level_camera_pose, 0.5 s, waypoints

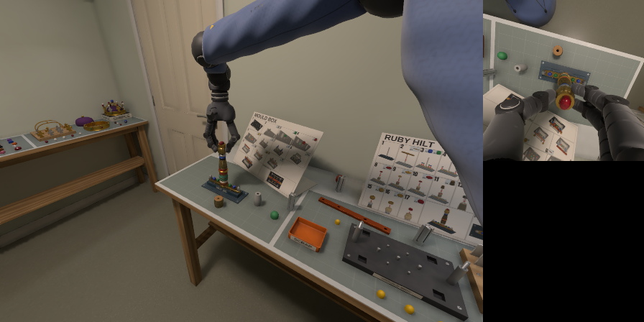R -76 302 679, 0 100 -1, -91 0 42, 26, tips 0 -24 176, 15 23 178, -15 24 177. Base. Head 2 28. Camera 1364, 0 47 88, 100 0 0
R481575420500600499409500542026t500500500i500500500m500500500 B500500500 E500500

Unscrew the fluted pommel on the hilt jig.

R481575421500600499423500437011t500527488i500478492m500479492
